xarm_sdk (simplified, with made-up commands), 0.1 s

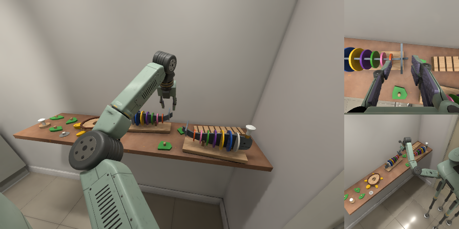R 726 355 179, 39 19 -90, 45 -90 0, 47. Base. Head 30 28. Camera 235 46 426, 77 45 -46, 50 -86 0
arm.set_servo_cartesian([726.3, 354.6, 179.0, 179.8, -26.0, 26.5])
arm.set_gripper_position(334)
base.move(0.0, 0.0, 0.0)
head.move(30.2, 27.6)

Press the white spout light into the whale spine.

arm.set_servo_cartesian([726.3, 354.7, 178.5, 179.8, -26.0, 26.5])
arm.set_gripper_position(333)
base.move(0.0, 0.1, 0.0)
